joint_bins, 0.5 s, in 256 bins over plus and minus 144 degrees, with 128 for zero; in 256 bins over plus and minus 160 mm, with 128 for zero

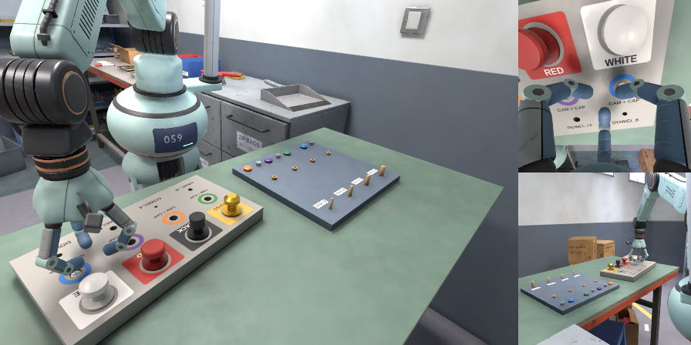R joints 31 50 76 5 47 79, 505 -317 44, 1 -1 -100, -39 -92 0, 33, tips 0 -25 132, 21 12 133, -21 12 132. Torso joints 282. Base. Camera 922 -316 383, -70 53 -47, 59 81 4

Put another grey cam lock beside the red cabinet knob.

121 118 147 128 119 135 65 128 128 128 128 128 128 128 128 128 128 128 128 128
